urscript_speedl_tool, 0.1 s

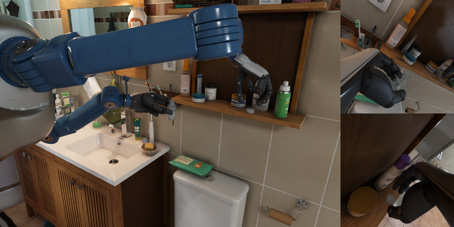R 341 278 973, 0 100 0, 96 0 -29, 48, tips 21 32 177, 34 101 178, 9 102 178, -14 57 94, -30 55 85. L 7 349 1045, 88 34 -32, -34 0 -94, 34, tips 21 -39 176, 33 -94 178, 9 -94 177, -14 -61 80, -31 -59 73. Camera 1544, 0 33 94, 100 -1 0

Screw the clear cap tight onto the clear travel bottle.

speedl(in_tool([0.000, 0.004, 0.007, 0.00, 0.00, 0.00]), a=5) # right
rq_move(165) # right
set_thumb([0.000, 0.000, 0.000]) # right
set_index([0.000, 0.000, 0.000]) # right
set_middle([0.000, 0.000, 0.000]) # right
set_ring([0.000, 0.000, 0.000]) # right
set_little([0.000, 0.000, 0.000]) # right
speedl(in_tool([-0.003, 0.003, -0.002, 0.00, 0.00, 0.00]), a=5) # left
rq_move(219) # left
set_thumb([0.000, 0.000, 0.000]) # left
set_index([0.000, 0.000, 0.000]) # left
set_middle([0.000, 0.000, 0.000]) # left
set_ring([0.000, 0.000, 0.000]) # left
set_little([0.000, 0.000, 0.000]) # left
